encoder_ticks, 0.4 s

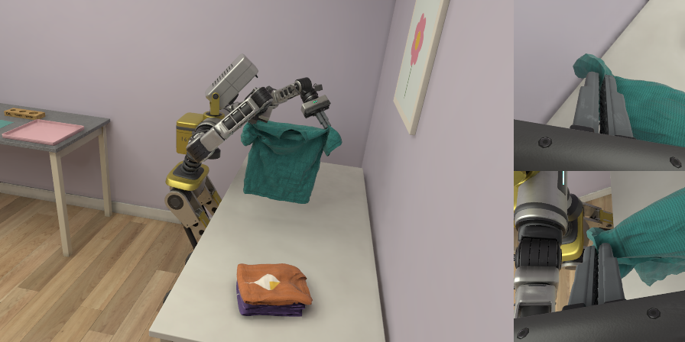R joints 138 71 -93 87 -16 115 -34, 272 -290 1237, -27 72 -64, 96 12 -26, 2. L joints 119 -21 -70 27 -95 65 -16, 570 -211 1233, 59 -54 -60, -80 -46 -37, 4. Torso joints 334. Base. Camera 530 -1844 1735, -13 90 -41, 98 18 8
3614,2859,995,3037,1861,3359,1663,2,3399,1807,1251,2360,967,2793,1869,4,334,0,0,2048

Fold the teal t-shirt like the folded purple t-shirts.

3612,2859,997,3037,1861,3361,1664,0,3399,1809,1250,2362,966,2792,1870,6,334,0,0,2048
